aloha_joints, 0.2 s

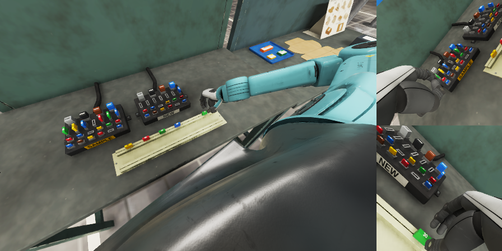R joints 13 87 -39 136 24 -56 79, 375 -356 61, 3 0 -100, 99 -15 3, 18, tips 15 30 125, 24 63 125, 7 63 126. L joints 78 93 -61 139 85 -63 25, 365 302 238, 0 0 -100, -91 42 0, 0, tips 33 -78 95, 29 -110 121, 6 -40 64. Torso joints 346. Base. Camera 111 -42 528, 43 -33 -84, -61 -80 0
[1.361, 1.623, -1.064, 2.432, 1.475, -1.094, 0.436, 0.00, 0.033, -0.078, 0.095, 0.029, -0.110, 0.121, 0.006, -0.040, 0.064, 0.230, 1.525, -0.682, 2.370, 0.420, -0.982, 1.380, 0.19, 0.015, 0.030, 0.125, 0.024, 0.063, 0.125, 0.007, 0.063, 0.126, 0.346, 0.000, 0.000, 0.000]

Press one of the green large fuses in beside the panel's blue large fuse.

[1.361, 1.622, -1.064, 2.431, 1.475, -1.094, 0.436, 0.00, 0.033, -0.078, 0.095, 0.029, -0.109, 0.121, 0.005, -0.040, 0.064, 0.236, 1.494, -0.681, 2.366, 0.421, -1.012, 1.357, 0.19, 0.015, 0.030, 0.125, 0.025, 0.064, 0.125, 0.006, 0.063, 0.126, 0.346, 0.000, 0.000, 0.000]
